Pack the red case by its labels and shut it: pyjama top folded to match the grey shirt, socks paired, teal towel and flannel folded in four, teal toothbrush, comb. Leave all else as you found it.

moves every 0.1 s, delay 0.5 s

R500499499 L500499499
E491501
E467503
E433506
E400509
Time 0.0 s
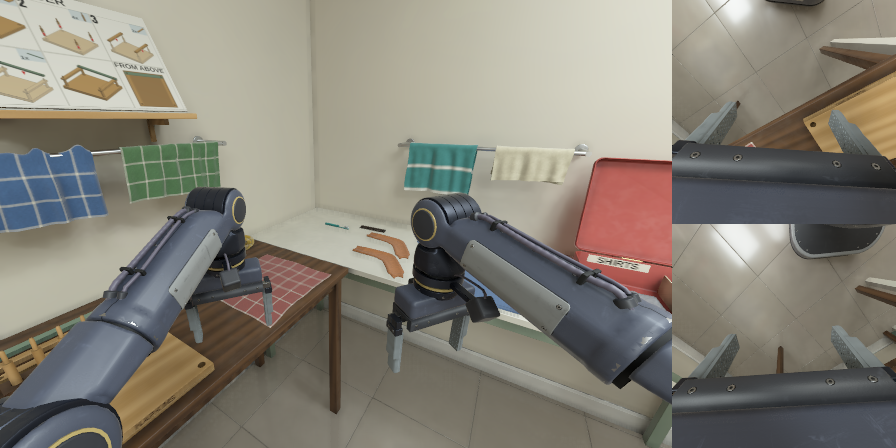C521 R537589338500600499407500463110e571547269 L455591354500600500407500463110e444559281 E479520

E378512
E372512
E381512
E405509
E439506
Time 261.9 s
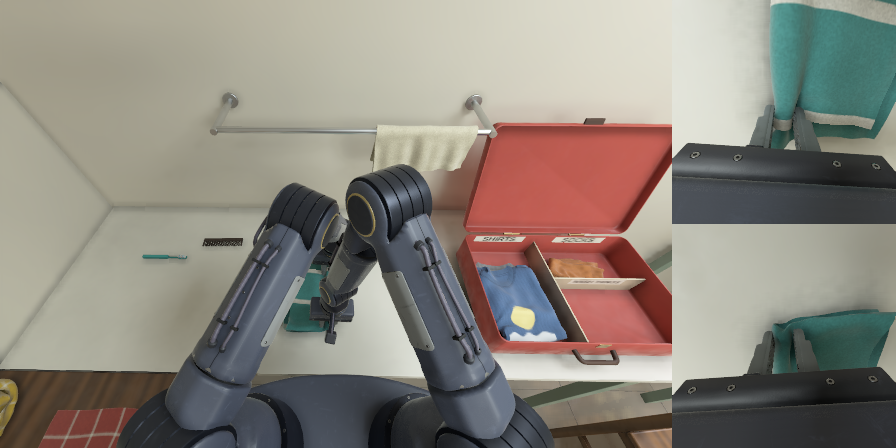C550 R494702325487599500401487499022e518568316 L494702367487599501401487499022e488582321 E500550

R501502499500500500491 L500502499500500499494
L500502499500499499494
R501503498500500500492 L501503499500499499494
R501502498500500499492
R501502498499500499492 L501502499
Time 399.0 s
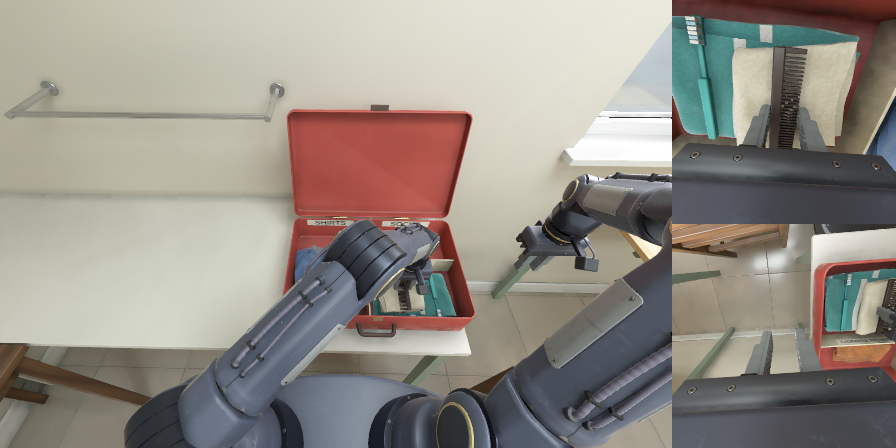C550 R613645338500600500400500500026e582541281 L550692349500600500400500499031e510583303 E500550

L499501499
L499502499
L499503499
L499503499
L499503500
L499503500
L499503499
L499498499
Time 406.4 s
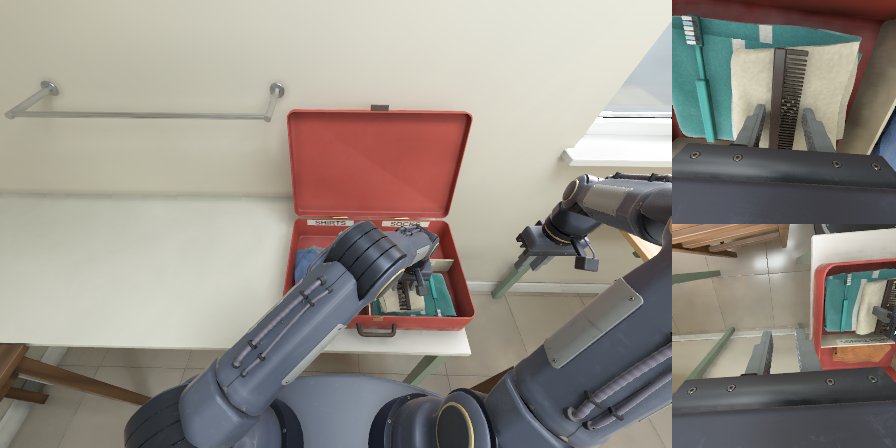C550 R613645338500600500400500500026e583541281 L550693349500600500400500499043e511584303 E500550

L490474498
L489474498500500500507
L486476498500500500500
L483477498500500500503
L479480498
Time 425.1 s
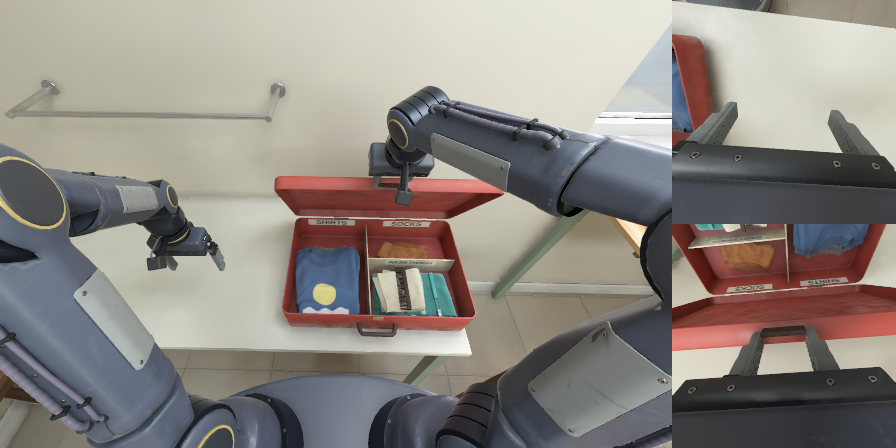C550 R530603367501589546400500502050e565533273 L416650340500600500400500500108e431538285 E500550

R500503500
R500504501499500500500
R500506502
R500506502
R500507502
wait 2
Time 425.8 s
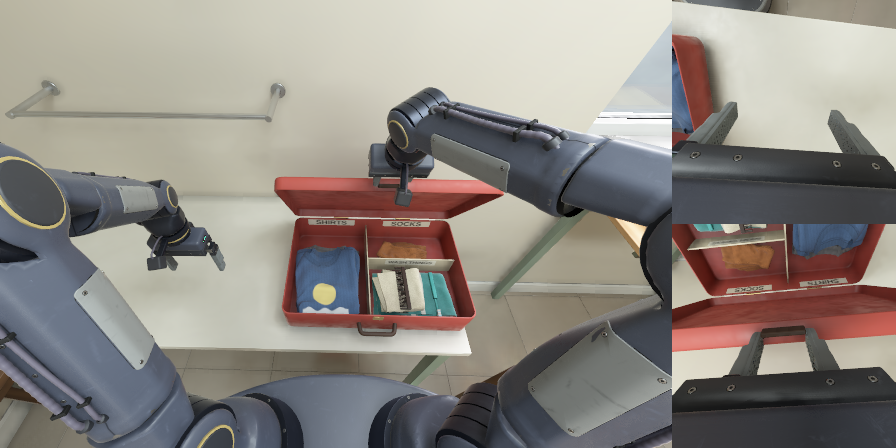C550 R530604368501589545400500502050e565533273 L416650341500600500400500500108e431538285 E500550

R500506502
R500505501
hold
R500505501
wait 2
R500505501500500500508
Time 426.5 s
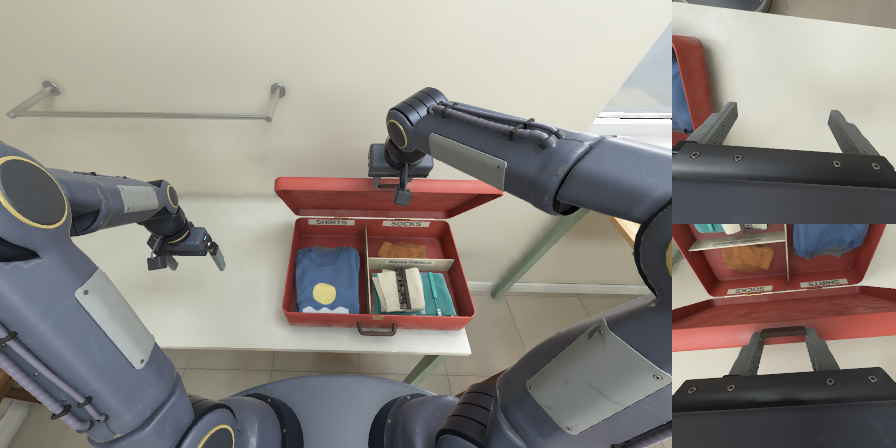C550 R530604368501589545400500502050e564533274 L416650341500600500400500500108e431538286 E500550

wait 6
R500505502499500500490
hold
R500505501
hold
hold
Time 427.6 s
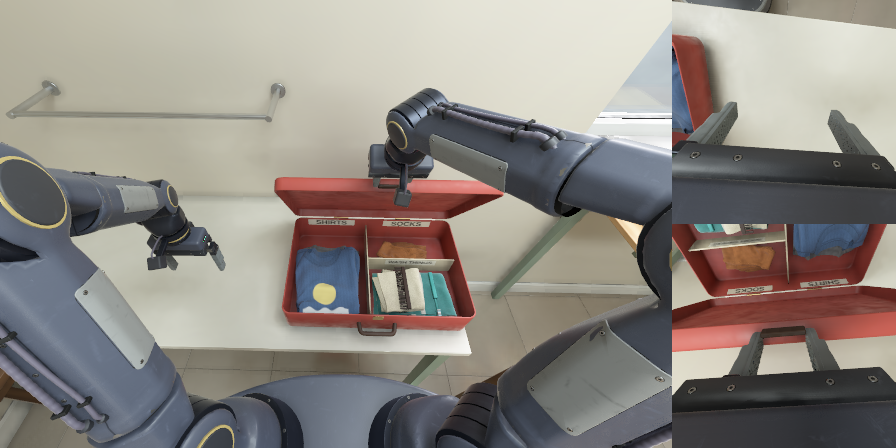C550 R530604368501589545400500502050e565533274 L416650341500600500400500500108e431538286 E500550

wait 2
R500504500
R500502499
R500501499
R500500498
R500499498 L500499499
hold
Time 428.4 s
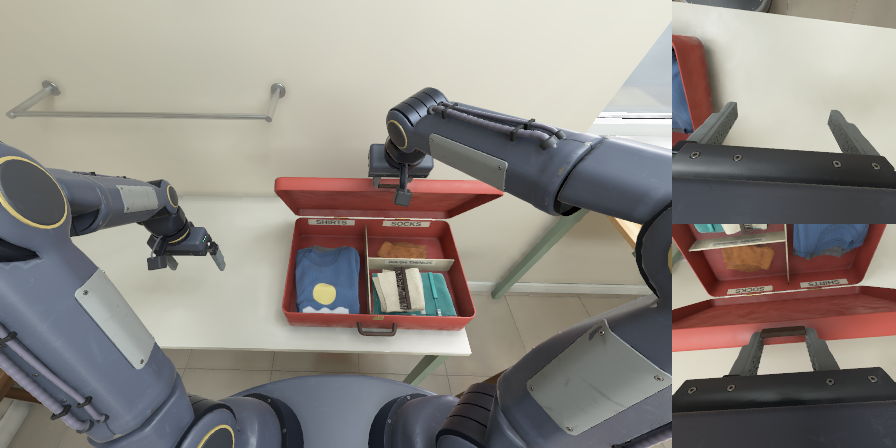C550 R530604368501589545400500502050e565533274 L416650341500600500400500500108e431538286 E500550

hold
hold
R500499499
R500499500 B498500500
R500500502 B496500500
R500500503 B495500500
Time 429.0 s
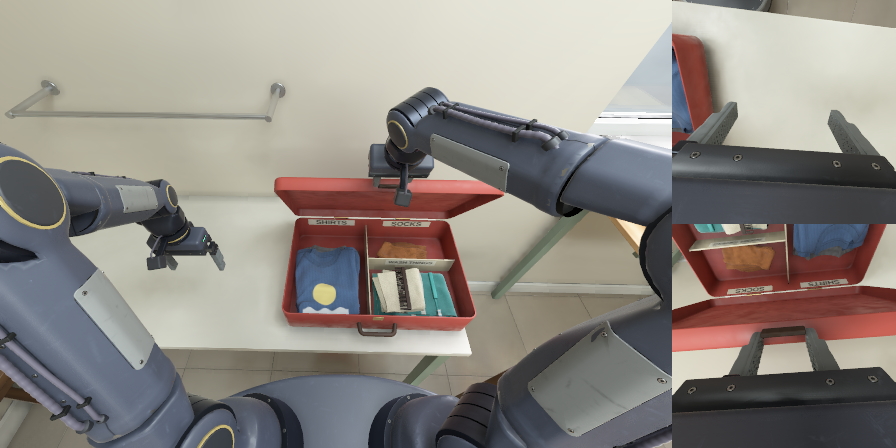C550 R530604367501589545400500502050e565533273 L415650340500600500400500500108e431538285 E500550

R500499504 B494500500
R500499506 B493500500
R500499507 B492500500
R500500508 B491500500
R500500510 B489500500
R500500511 B488500500
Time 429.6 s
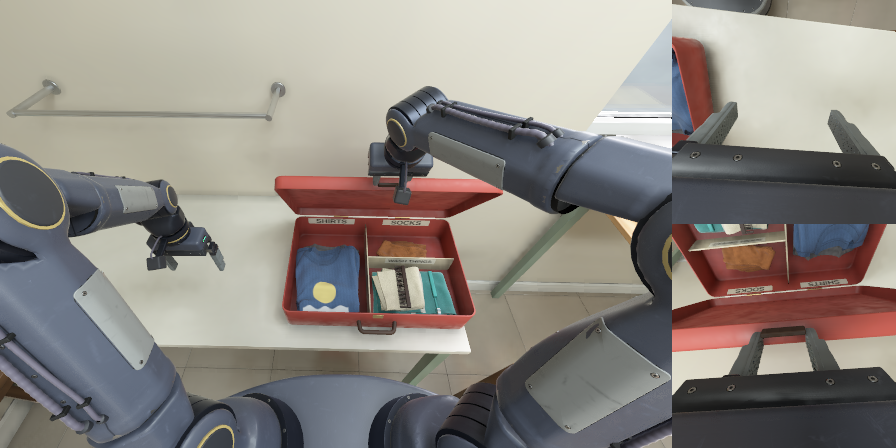C550 R530604369501589545400500502050e564533274 L415650340500600500400500500108e431538285 E500550

R500500511 B487500500
R500500513 B487500500
R500500513 B486500500
R500500514 B485500500
R500500515 B485500500
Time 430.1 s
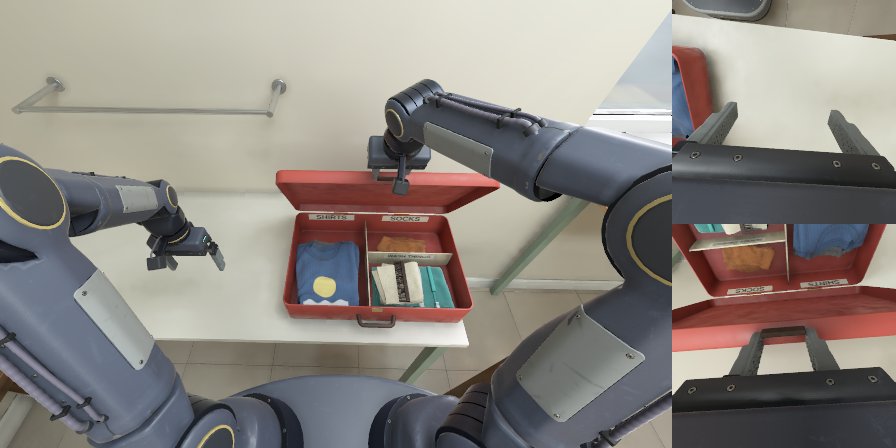C550 R530604374501590545400500502050e562534278 L415650340500600500400500500108e431538285 E500550

R500500516 B484500501
R500500516 B483500501
R500500516 B483500500
R499500517 B483500500
R499500517 B483500500
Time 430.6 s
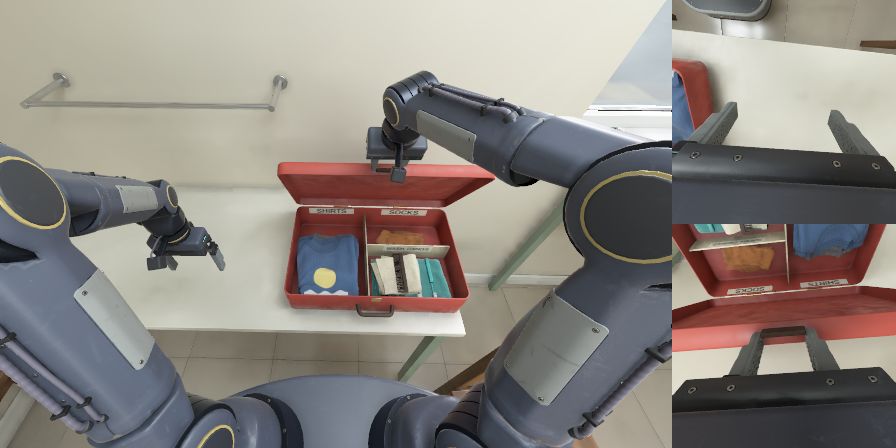C550 R530604382501590545400500502050e559535284 L415650340500600500400500500108e431538286 E500550

R499500517 B483500500
R499500517 B483500500
R499501516 B483500500
R499501516 B484500500
R499500516 B484500500
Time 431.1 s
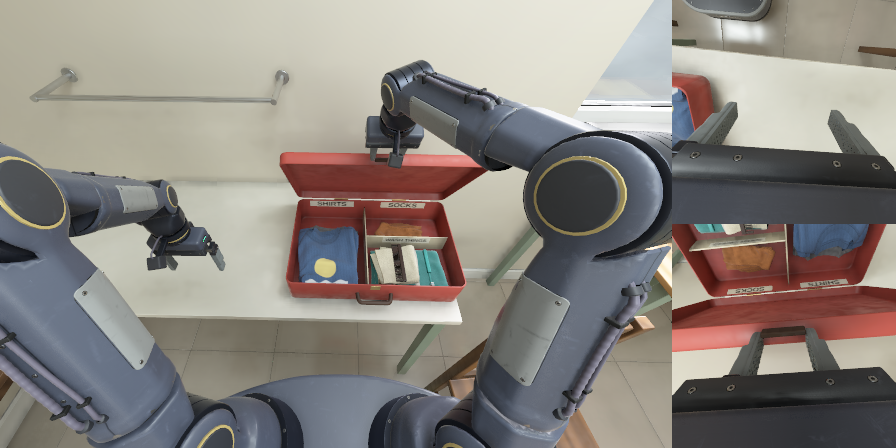C550 R530604391501590544400500502050e556538292 L415650340500600500400500500108e431538286 E500550

R499500515 B485500500
R499501514 B486500500
R500501513 B486500501
R500501514 B487500501
R499501512 B488500500
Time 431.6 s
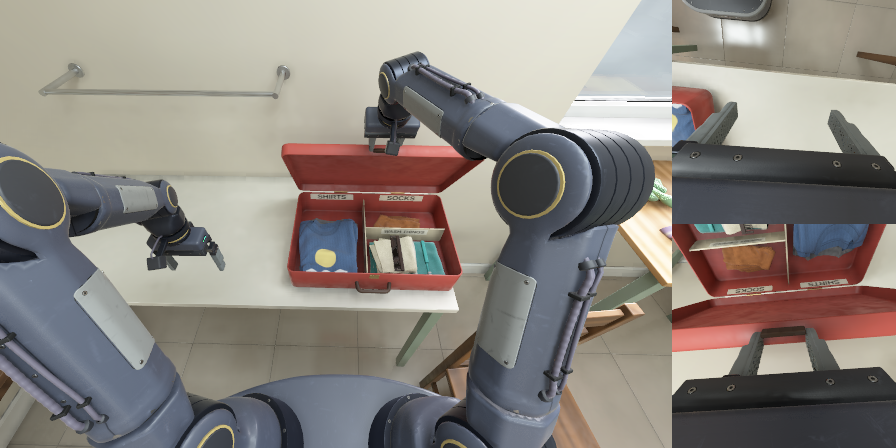C550 R530604400501590544400500502050e553543300 L415650341500600500400500500108e431538286 E500550

R498501511 B489500500
R499501510 B490500500
R499501509 B491500500
R499501508 B492500500
R499501506 B494500500
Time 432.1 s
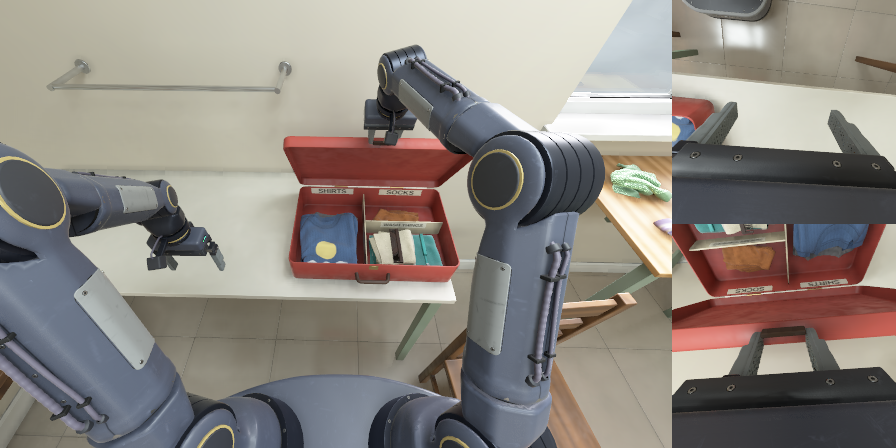C550 R530603408501590544400500502050e551547307 L415650341500600500400500500108e431538286 E500550

R499501505 B495500500
R499501504 B496500500
R499501503 B497500500
hold
hold
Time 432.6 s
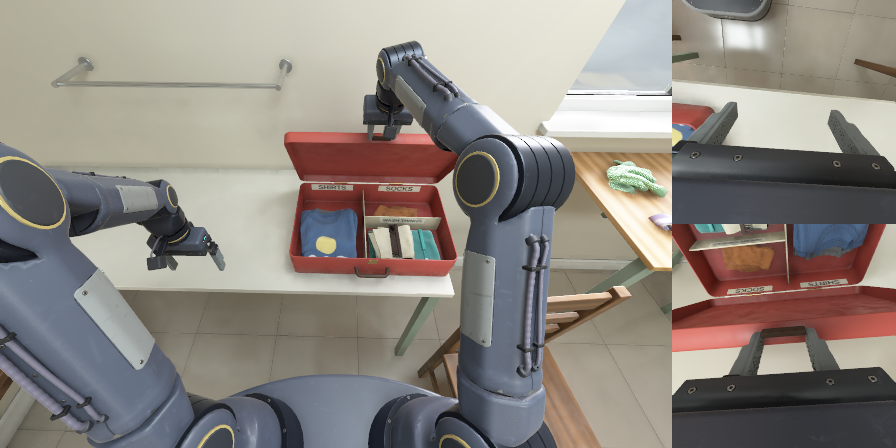C550 R530603413501590544400500502050e549551311 L415650341500600500400500500108e431538285 E500550

hold
R500497496
R500499492502500500500
R500501488503500500500
R500503485503500500500
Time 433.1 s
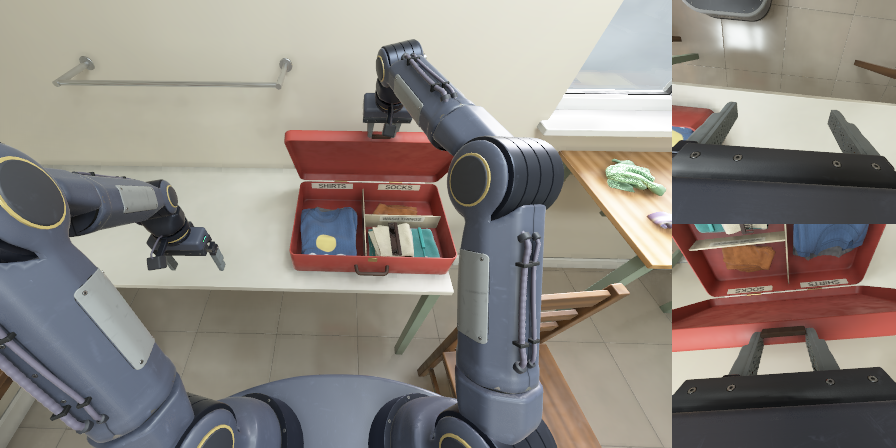C550 R530603414501590544400500502050e548553312 L415650341500600500400500500108e431538285 E500550

R500505482504500500500
R499507480505500500500
R499510477506500500500
R499513474506500500500
R499517472507500500500
R500519471508500500500
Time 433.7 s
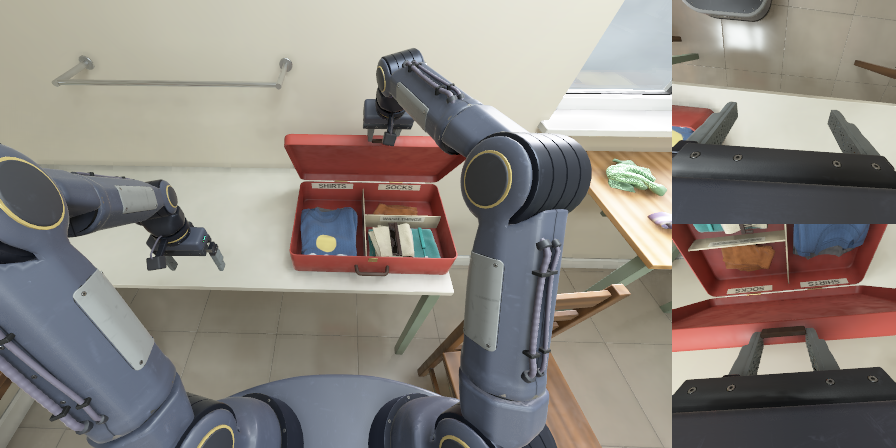C550 R530605410501588548400500502050e550548306 L415650340500600500400500500108e431538284 E500550

R500522471508500500500
R500524472508500500500
R499526472508499500500
R499528474508499500500
R499530475507499500500
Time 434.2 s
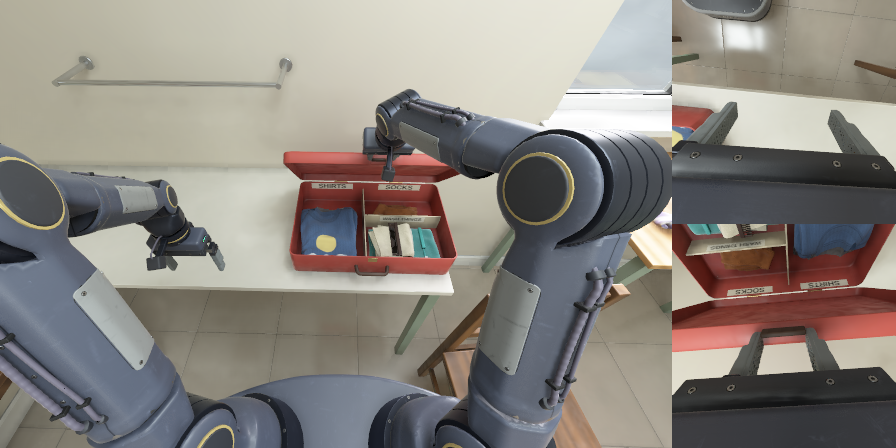C550 R530613400502581559400500502050e552540294 L415650340500600500400500500108e431538284 E500550

R499530477508499501500
R499528480509499501500
R499529481509500500500
R500530483510500500500
R500530484510500500500
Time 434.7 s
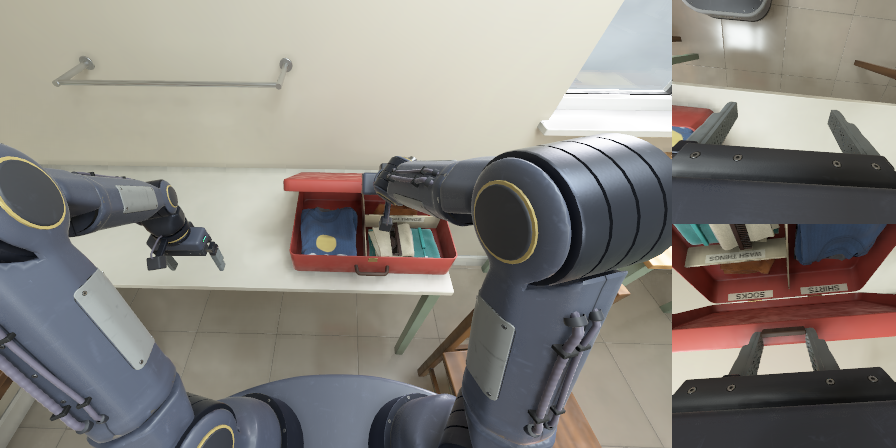C550 R530626386502569572400500502050e537536283 L415650340500600500400500500108e431538285 E500550

R500528487509500499500
R500527488507500499500
R500524490506499499500
R501522492506499500500
R501518493505499500500
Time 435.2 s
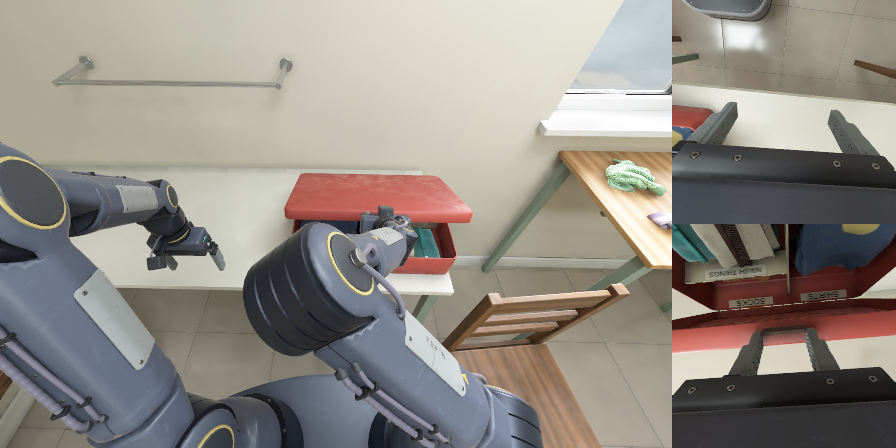C550 R530643376502556583400500502050e493559279 L416650340500600500400500500108e432538285 E500550

R501514495503499500500e491531500
R501511495502499500500e493525498
R501509496501499500500e497515501
R501505497e500507502
R501502498499499500500e501498503
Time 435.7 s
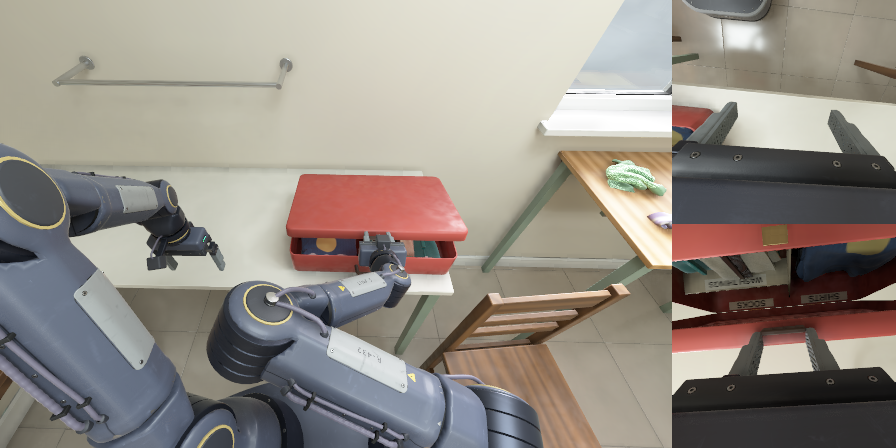C550 R530656371502543590400500502050e476587279 L416650340500600500400500500108e432538285 E500550

Re503495505
hold
hold
R501502498
R501504497
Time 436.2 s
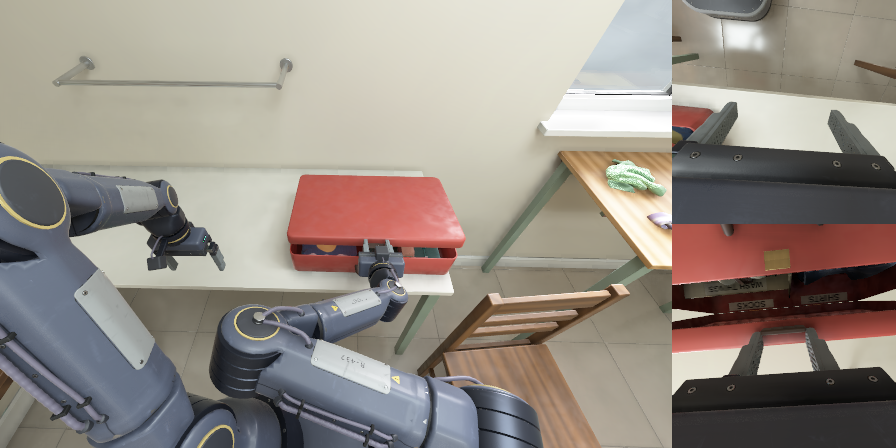C550 R530662369502538593400500502050e473599278 L416650340500600500400500500108e432538285 E500550

R501505497
R501506497499499500500
R501506497
R501506497e504496508
R501506497499499500500e504493509
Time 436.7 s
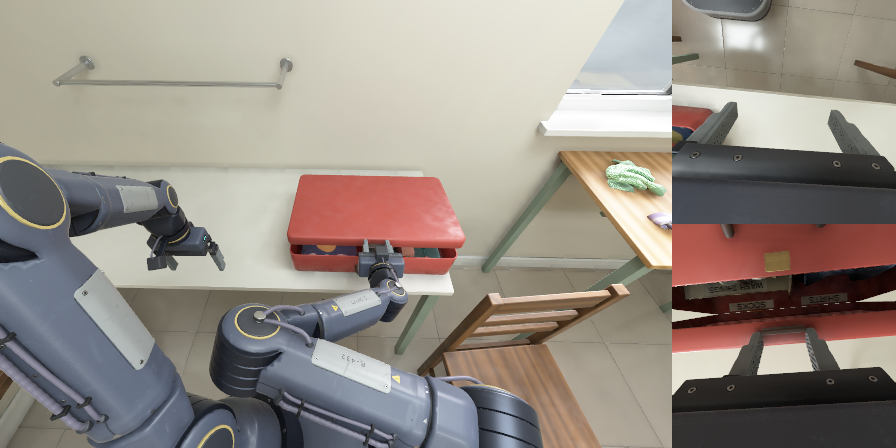C550 R530662369502538593400500502050e473599278 L416650340500600500400500500108e432538285 E500550

R501505497e504495509
R501505497e503500506
R501505497e502502504
R501506497500499501500e501505504
R501505497
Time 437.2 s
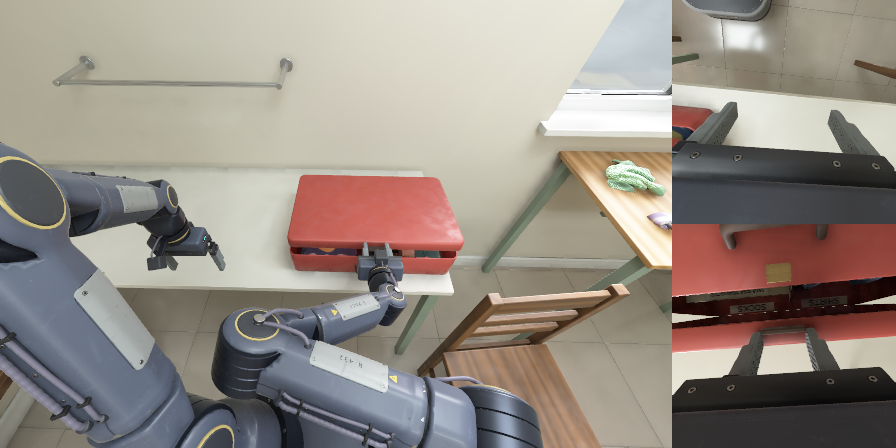C550 R530666369502538593400500502050e472601279 L416650340500600500400500500108e432538285 E500550

R500505497
R500505497
R500506497
R500506497499499500500
R500506497
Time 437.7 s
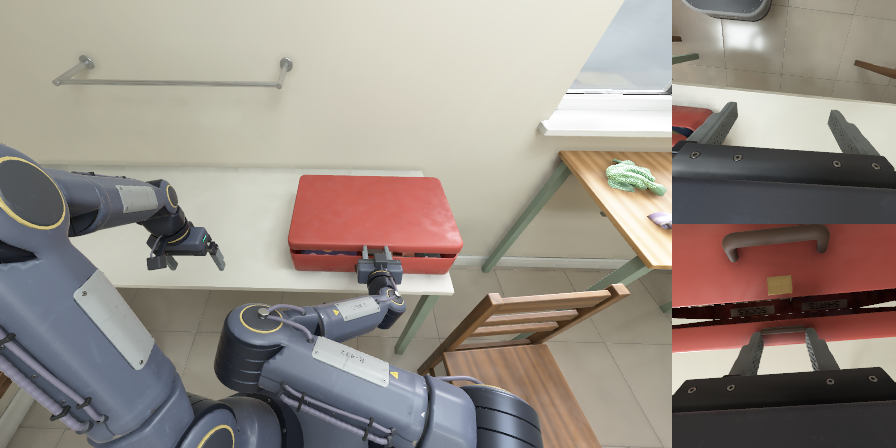C550 R530668368502536593400501502050e473603280 L416650340500600500400500500108e432538285 E500550

R500506497e504497508
R500506497e505493511
R500504498e505495510
R500505498499499501500e503499507
R500506498e503503506
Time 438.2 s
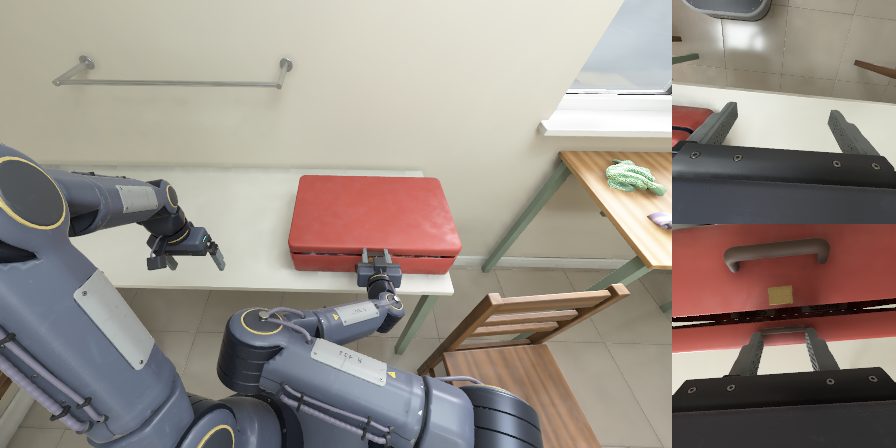C550 R529671368502535594400500502050e472606280 L416650340500600500400500500108e432538285 E500550

R500506498e503500507
R501498498500500500500e500497500
R500498498499499500500e500498499
hold
hold
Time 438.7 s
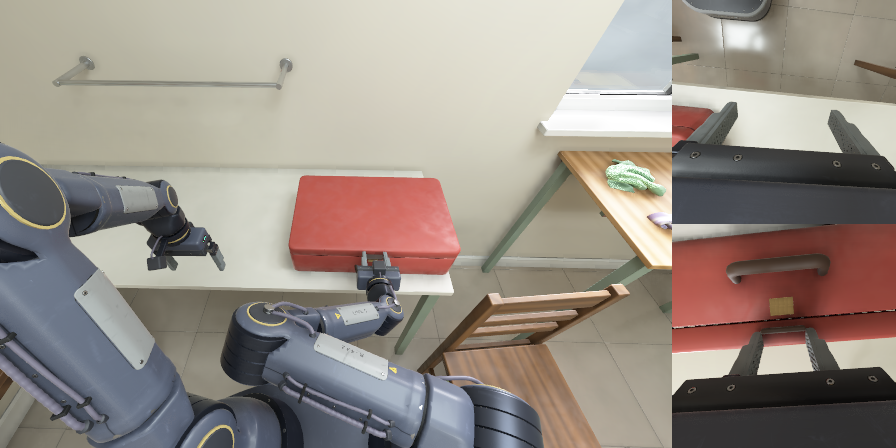C550 R529675367503535594400501502050e473607283 L416650340500600500400500500108e432538285 E500550

hold
hold
R500499498
R500500498
R500501498
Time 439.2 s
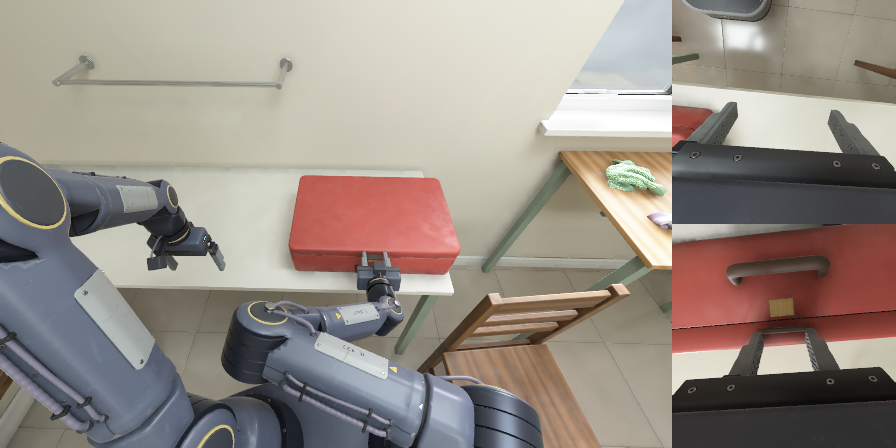C550 R529674367502535594400500502050e473606283 L416650340500600500400500500108e432538285 E500550

R500501498
R500501498
R500502498
R500503498
R500504498
hold
R500505498
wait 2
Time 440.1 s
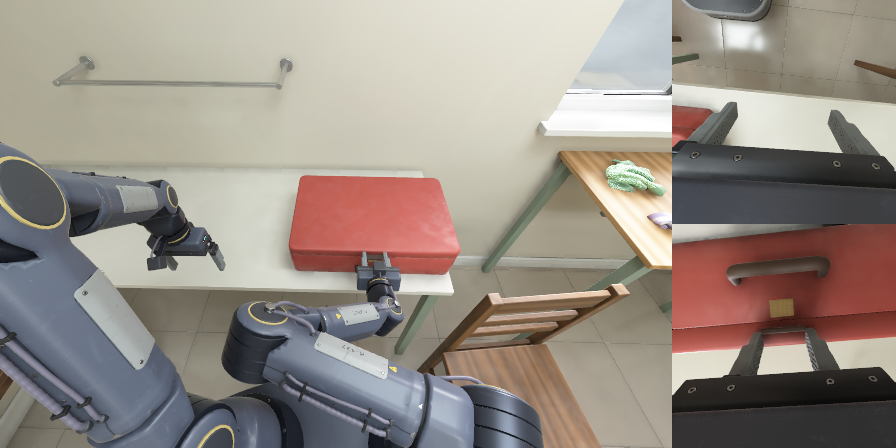C550 R529675367502535594400500502050e473607283 L416650340500600500400500500108e432538285 E500550

hold
hold
hold
R500504498
R500503498
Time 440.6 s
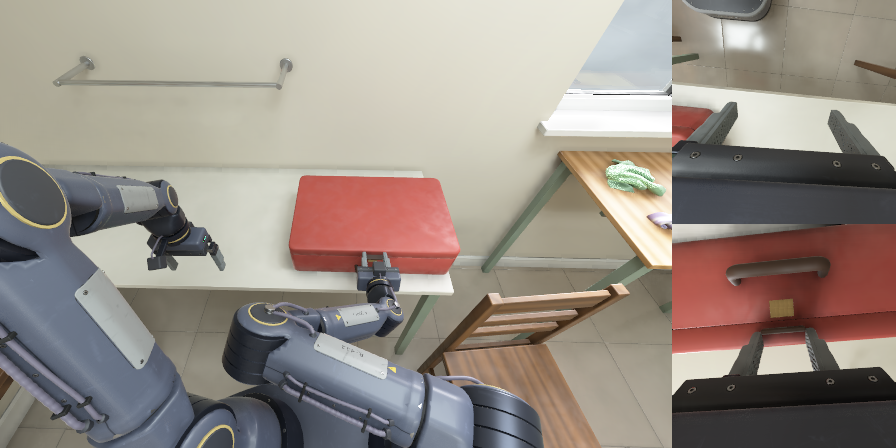C550 R529675368502534594400500502050e473608283 L416650341500600500400500500108e432538285 E500550

R500502498
R500502499498499500512
hold
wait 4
R501499499500500501508
hold
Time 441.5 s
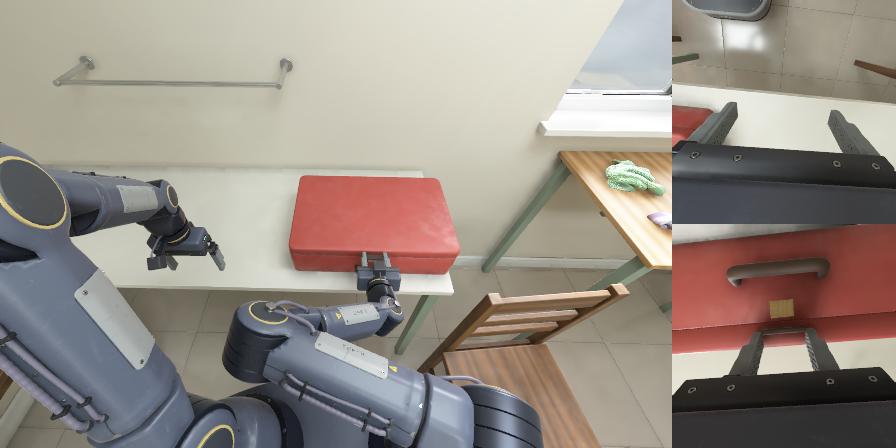C550 R529675367502535594400500502050e473607284 L416650341500600500400500500108e432538285 E500550

R501499498500500500504
R501499497
R501498495500500500504
R500497489499500500500
R500495483497500500504
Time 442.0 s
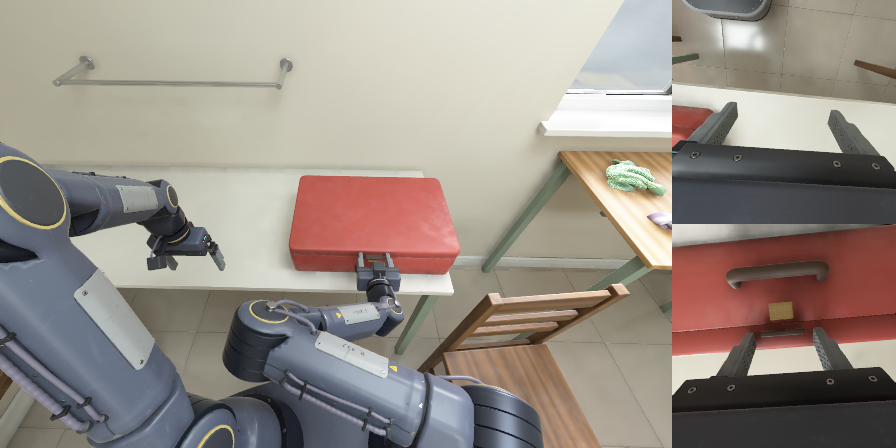C550 R529675367501536593400500501070e474607284 L416650340500600500400500500108e432538285 E500550

R500493480496499500500e498486490
R501491481496499501505e499485491
R501490485495500501500e502478494
R502489490493500500503
R504487495491500500500
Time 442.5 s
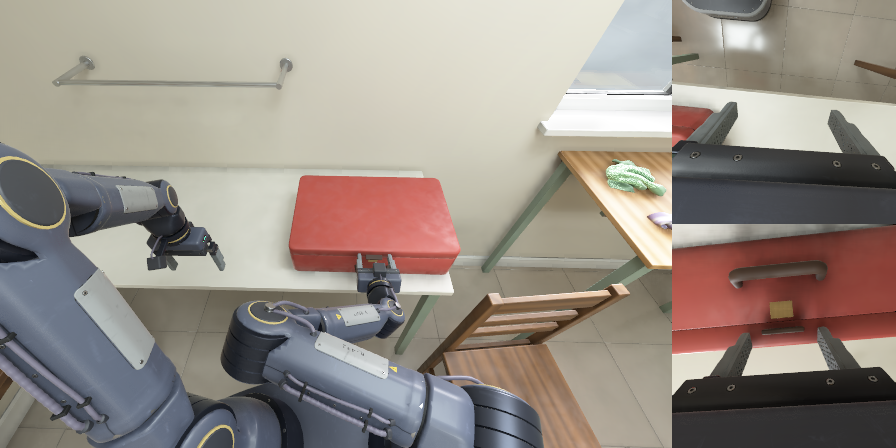C550 R529675365502536593400500502078e473605283 L416650340500600500400500500108e432538285 E500550

R506485497490500500504
R509482497488500500500
R511481498487499500505
R514481498487499501500
R516481498487500501504e547444503
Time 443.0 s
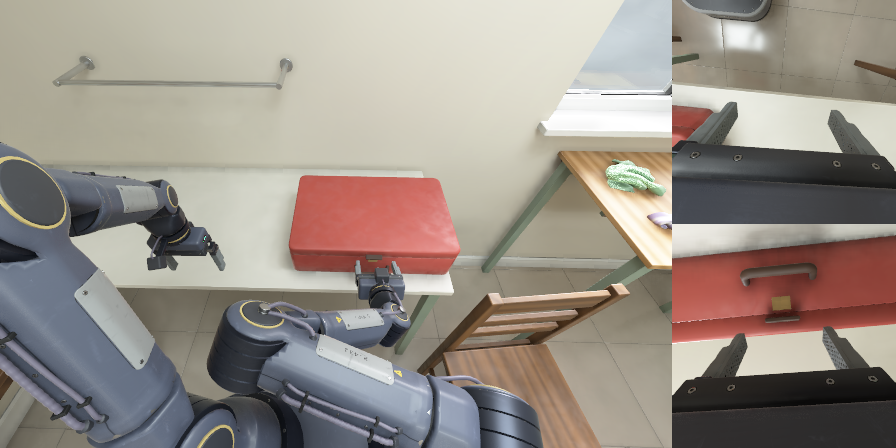C550 R529670357501545589400500501090e474594279 L416650340500600500400500500108e432538285 E500550

R518481498487500500500
R519483497487499500503
R519485497486499500500
R520488496486500500500
R517492495488500500500
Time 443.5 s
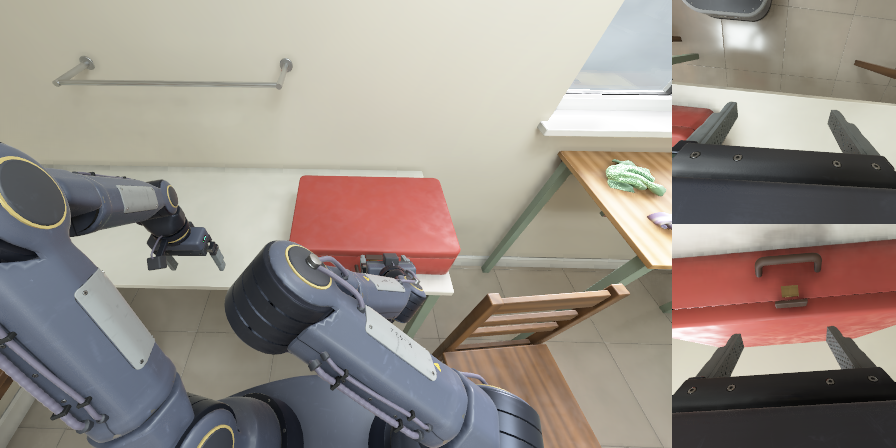C550 R534661356500563577400500500099e490565284 L416650340500600500400500500108e432538285 E500550

R515493496491500500500
R513494497493500500500
R516492497493500500500
R521490496492500499500
R523490494491500500500
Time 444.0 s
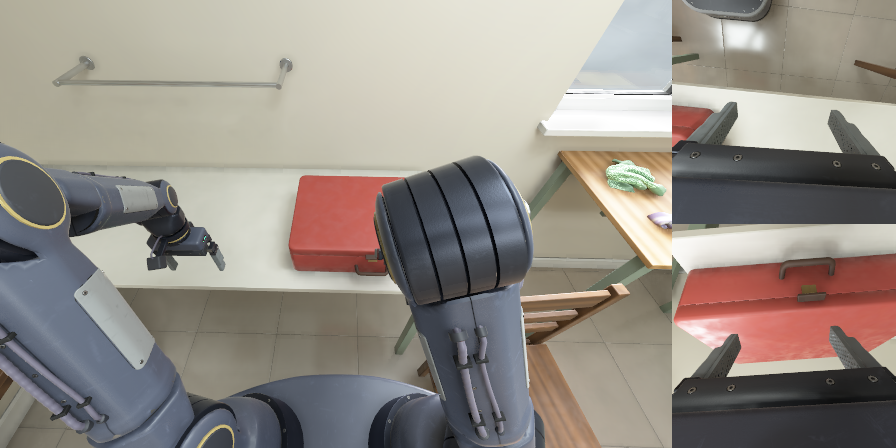C550 R543653355499581559400499499106e526539283 L416650340500600500400500500108e431538285 E500550

R523493492489500500500
R525494492488500500503
R526495492489499500500 L500500499
R526495492490499500504
R524496492491500500500
